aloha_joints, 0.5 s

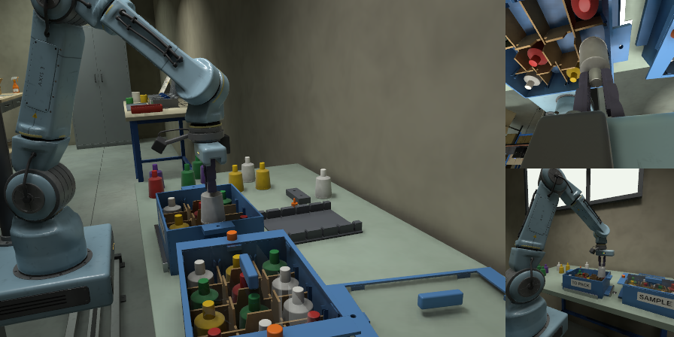R joints 16 11 -15 119 -12 59 -48, 401 -189 164, 0 -1 -100, 0 -100 1, 15. Torso joints 451. Base. Camera 253 -996 401, 27 93 -25, 95 -29 -4
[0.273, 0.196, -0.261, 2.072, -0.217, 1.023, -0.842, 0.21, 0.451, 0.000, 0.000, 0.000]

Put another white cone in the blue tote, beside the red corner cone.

[0.298, 0.311, -0.242, 2.174, -0.089, 0.768, -0.816, 0.00, 0.451, 0.000, 0.000, 0.000]
